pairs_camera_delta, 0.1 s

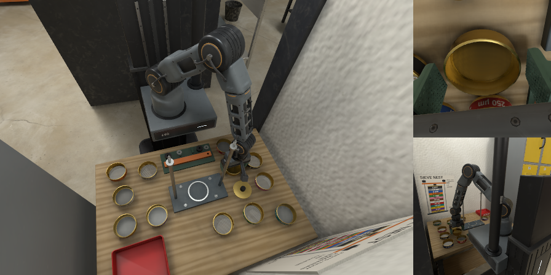R 121 125 869, -8 56 82, -94 23 -25, 94. Base. Camera 807, 8 -57 -82

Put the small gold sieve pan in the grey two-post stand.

position x=-1 y=+5 z=+7 rotation rx=-0.1 ry=+0.1 rz=-0.1 | base forward=+0 left=+0 turn_left=+0.0
